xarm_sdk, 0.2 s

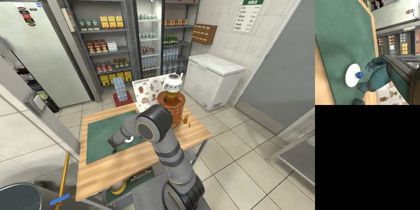R 480 139 916, 13 -48 -87, 96 27 0, 43, tips 13 11 105, 17 67 105, 4 68 105. Base. Camera 16 124 1559, 68 -31 -66, -42 -91 0
arm.set_servo_cartesian([480.0, 138.9, 915.8, 180.0, 30.0, 105.4])
arm.set_gripper_position(457)
arm.move_thumb(12.7, 11.2, 104.6)
arm.move_index(17.2, 66.7, 105.4)
arm.move_middle(3.5, 67.5, 105.1)
base.move(0.0, 0.0, 0.0)

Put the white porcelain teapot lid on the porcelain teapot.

arm.set_servo_cartesian([480.4, 138.4, 899.4, 180.0, 30.0, 105.9])
arm.set_gripper_position(381)
arm.move_thumb(12.7, 14.6, 104.6)
arm.move_index(17.2, 62.7, 105.4)
arm.move_middle(3.5, 62.5, 105.1)
base.move(0.1, 0.1, 0.0)
